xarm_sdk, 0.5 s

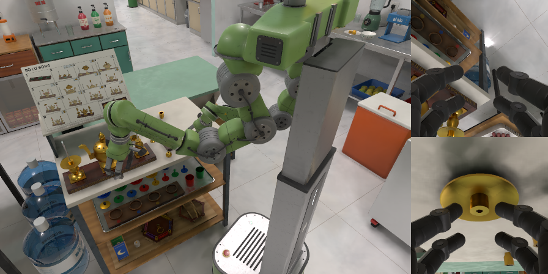R 479 -53 37, 54 -19 -82, 34 94 0, 33, tips 18 -25 147, 18 24 146, -18 25 147, -18 -24 146. L 388 468 220, 22 10 -97, -42 91 0, 33, tips 18 24 146, 18 -25 147, -18 -24 147, -18 24 147. Base. Camera -311 808 901, 52 -60 -61, -77 -63 -3
right.set_servo_cartesian([478.6, -53.2, 37.2, 180.0, 34.8, 160.2])
right.set_gripper_position(220)
right.move_thumb(18.4, -24.7, 146.5)
right.move_index(18.4, 24.0, 146.4)
right.move_middle(-18.4, 24.7, 146.7)
right.move_ring(-18.4, -24.4, 146.1)
left.set_servo_cartesian([388.4, 467.9, 220.0, -179.9, 13.9, -154.9])
left.set_gripper_position(222)
left.move_thumb(18.4, 24.3, 146.4)
left.move_index(18.4, -24.7, 146.8)
left.move_middle(-18.4, -23.9, 146.7)
left.move_ring(-18.4, 24.0, 146.8)
base.move(0.0, 0.0, 0.0)

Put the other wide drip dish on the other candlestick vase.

right.set_servo_cartesian([483.5, -54.6, 29.9, 179.9, 34.9, 160.3])
right.set_gripper_position(216)
right.move_thumb(18.3, -23.4, 146.9)
right.move_index(18.4, 23.1, 146.9)
right.move_middle(-18.4, 23.2, 146.7)
right.move_ring(-18.4, -23.6, 146.7)
left.set_servo_cartesian([388.2, 467.9, 220.1, -180.0, 14.0, -154.9])
left.set_gripper_position(223)
left.move_thumb(18.4, 24.5, 146.4)
left.move_index(18.4, -24.0, 147.1)
left.move_middle(-18.4, -24.2, 146.7)
left.move_ring(-18.4, 24.3, 146.9)
